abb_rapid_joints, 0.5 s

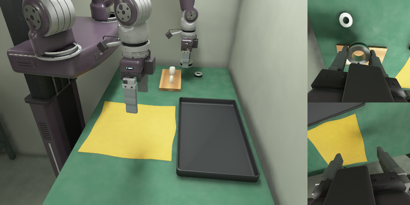R joints 16 9 22 127 0 22 -16, 320 -262 220, 0 0 -100, 0 -100 0, 94. L joints 15 33 33 99 2 15 -16, 399 275 95, 0 -1 -100, 0 -100 1, 58. Torso joints 836. Base. Camera 481 -766 552, -19 81 -55, 98 22 -1
T_ROB_R: MoveAbsJ [16.0,9.0,22.3,127.2,0.1,21.6,-16.2], vmax, fine, tool0;
T_ROB_R: g_MoveTo 94.0;
T_ROB_L: MoveAbsJ [14.5,33.3,33.3,98.8,1.5,14.6,-16.1], vmax, fine, tool0;
T_ROB_L: g_MoveTo 57.5;
Set_torso [835.5];
Set_base [0.0,0.0,0.0];

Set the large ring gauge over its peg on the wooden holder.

T_ROB_R: MoveAbsJ [16.0,9.1,22.3,127.1,0.0,21.5,-16.1], vmax, fine, tool0;
T_ROB_L: MoveAbsJ [19.5,30.2,35.8,103.5,0.4,10.9,-19.9], vmax, fine, tool0;
T_ROB_L: g_MoveTo 47.2;
Set_base [-0.2,0.0,0.0];
